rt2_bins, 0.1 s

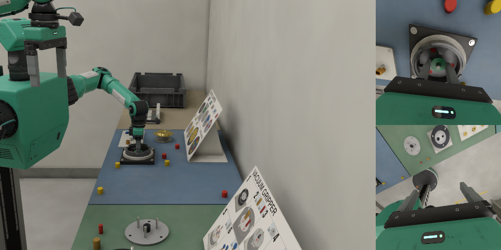R 392 -368 549, 0 0 -100, 0 -100 0, 110. L 346 429 44, -1 0 -100, 27 -96 0, 38. Base. Camera 914 -1219 743, -19 93 -31, 98 21 3

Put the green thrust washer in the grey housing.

0 128 128 128 128 128 128 0 128 128 126 128 128 128 254 128 128 128
